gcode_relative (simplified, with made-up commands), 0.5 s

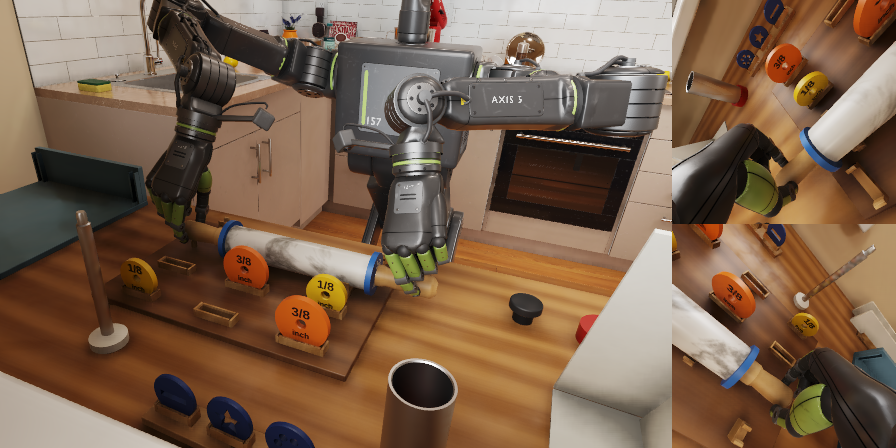R 527 -201 48, -25 -13 -96, 97 0 -25, 12, tips 15 32 124, 15 75 126, 6 43 74, -10 40 66, -21 39 60. L 527 159 51, -26 28 -92, -96 -1 27, 9, tips 15 -31 123, 15 -66 125, 7 -45 63, -10 -43 56, -22 -42 51. Camera 1047 240 378, -84 -32 -44, -38 93 4

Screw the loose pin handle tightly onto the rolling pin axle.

T1 G91 G1 X3.7 Y0.2 Z-0.9 A-0.2 B22.1 C-0.1 S0.0
T1 M100 (thumb) 1.1 10.2 -3.6
T1 M100 (index) 1.6 -11.9 -2.0
T1 M100 (middle) 0.1 -0.3 -2.5
T1 M100 (ring) -0.3 -0.4 -3.0
T1 M100 (little) -0.3 0.0 -3.0
T2 G91 G1 X-4.7 Y0.1 Z-0.7 A0.4 B-45.7 C0.2 S0.0
